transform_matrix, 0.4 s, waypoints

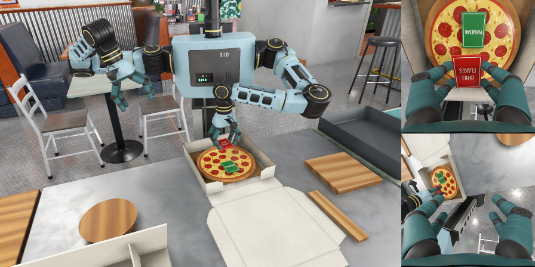R 326 -267 311, 0 34 -94, 0 -94 -34, 82, tips 18 -49 131, 19 49 131, -19 49 131, -19 -49 131. L 255 21 86, 0 1 -100, 33 -94 -1, 45, tips 19 29 131, 19 -32 131, -19 -31 131, -19 31 131. Base. Camera 1112 -65 622, -87 0 -50, 2 100 -5
right matrix: 1.000 0.004 0.001 0.326 0.004 -0.940 0.340 -0.267 0.003 -0.340 -0.940 0.311; gripper: 0.082; thumb: 0.018 -0.049 0.131; index: 0.019 0.049 0.131; middle: -0.019 0.049 0.131; ring: -0.019 -0.049 0.131
left matrix: 0.944 0.331 0.000 0.255 0.331 -0.944 0.009 0.021 0.003 -0.008 -1.000 0.086; gripper: 0.045; thumb: 0.019 0.029 0.131; index: 0.019 -0.032 0.131; middle: -0.019 -0.031 0.131; ring: -0.019 0.031 0.131
base: 0.000 0.000 0.000

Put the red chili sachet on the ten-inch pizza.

right matrix: 1.000 0.004 0.002 0.326 0.003 -0.940 0.340 -0.266 0.003 -0.340 -0.940 0.311; index: 0.019 0.050 0.131
left matrix: 0.951 0.309 -0.006 0.244 0.309 -0.951 0.003 0.009 -0.004 -0.004 -1.000 0.070; gripper: 0.031; thumb: 0.019 0.024 0.130; index: 0.019 -0.023 0.130; middle: -0.019 -0.020 0.129; ring: -0.019 0.021 0.129
